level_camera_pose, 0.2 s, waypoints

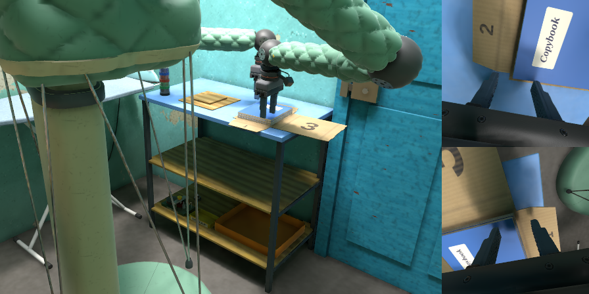R 174 475 1382, 0 100 4, -62 3 -78, 50. L 171 475 1594, 0 100 -4, -62 -3 -79, 54. Base. Camera 1215, 1 40 91, 100 -2 0
R544619596500600504438503422050 L543619648500600496438497421054 B500500500

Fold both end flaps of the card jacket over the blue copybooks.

R531619592501600504437504422050 L553619654500600496437497422054
